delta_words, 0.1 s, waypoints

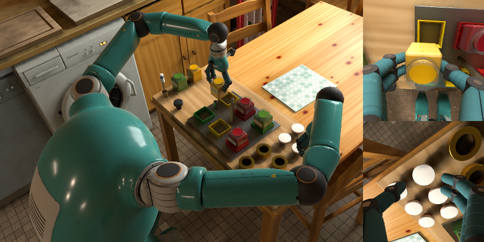R 344 926 692, 0 100 0, -99 0 -12, 57, tips 0 -38 146, 12 36 146, -12 36 146. L 51 873 1003, -1 100 1, 60 1 -80, 46, tips 0 31 145, 12 -32 146, -12 -32 147. Base. Camera 1747, -8 73 68, 99 11 0

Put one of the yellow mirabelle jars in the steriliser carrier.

R left 1 up 1 cw 1t500500500i500500500m500500500 L left 14 down 2 near 77 tipaway 0 close 14t500478493i500519496m500519496 B500500500
